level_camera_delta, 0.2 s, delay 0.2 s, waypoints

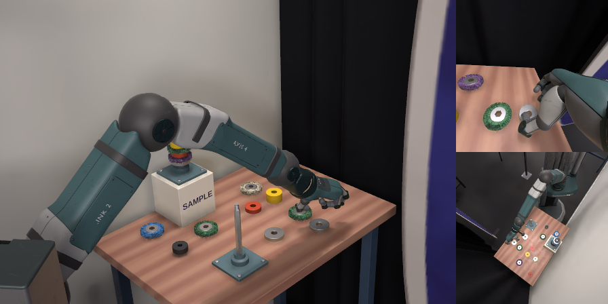R 175 799 1248, -6 90 44, 99 0 14, 35, tips 15 13 111, 15 81 112, 6 44 75. Base. Camera 847, -3 46 89, 100 6 0

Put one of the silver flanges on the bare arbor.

R497506494502502500499t500500500i500500500m500500500 B500500500
